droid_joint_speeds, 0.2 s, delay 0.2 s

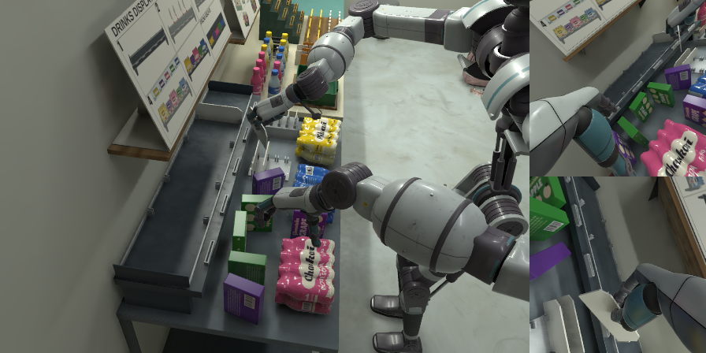R joints 89 44 -94 114 22 -72 44, 714 -126 240, 33 -42 -85, 85 52 7, 0, tips 22 49 152, 32 66 154, 7 67 154. L joints 58 88 -53 123 70 -48 21, 562 407 308, 1 1 -100, -94 35 0, 119, tips 21 14 152, 30 -130 154, 6 -130 154. Torso joints 535. Base. Camera 562 1095 1089, 8 -74 -67, -99 -15 5

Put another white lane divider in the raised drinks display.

[0.23, 0.06, -0.08, -0.27, 0.45, 0.81, -0.76, 1.00, 0.000, 0.000, 0.000, 0.000, 0.000, 0.000, 0.000, 0.000, 0.000, 0.01, 0.01, 0.01, 0.01, 0.01, 0.00, 0.00, 0.00, 0.000, 0.000, 0.000, 0.000, 0.000, 0.000, 0.000, 0.000, 0.000, -0.004, 0.000, 0.000, 0.00]
